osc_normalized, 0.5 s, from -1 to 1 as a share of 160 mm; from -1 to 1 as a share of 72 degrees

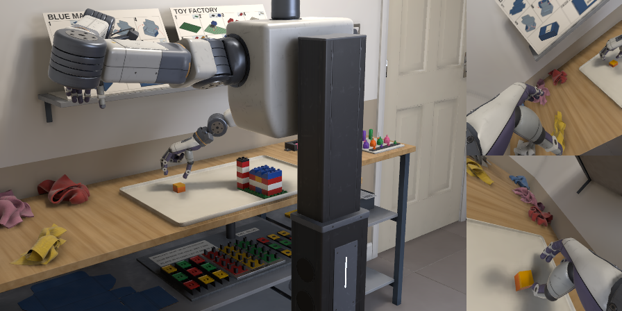R 620 7 67, 15 20 -97, 58 78 25, 52, tips 15 13 124, 24 80 126, 7 81 125, -10 40 66, -21 39 60. L 380 380 397, 0 0 -100, -100 0 0, 96, tips 15 12 123, 21 -106 124, 4 -106 125, -13 -107 122, -28 -104 102. Base. Camera -1052 956 658, 78 -56 -27, -59 -81 -3

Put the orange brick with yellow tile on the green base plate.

[-0.031, -0.004, 0.003, 0.018, -0.009, 0.180, -0.04, 0.000, 0.006, 0.000, 0.000, 0.000, 0.000, 0.000, -0.006, 0.000, 0.000, 0.000, 0.000, 0.000, 0.000, 0.000, 0.000, 0.000, 0.000, 0.000, 0.000, 0.000, -1.00, 0.000, 0.000, 0.000, 0.000, 0.000, 0.000, 0.000, 0.000, 0.000, 0.000, 0.000, 0.000, 0.000, 0.000, 0.000, 0.000, 0.000, 0.000]
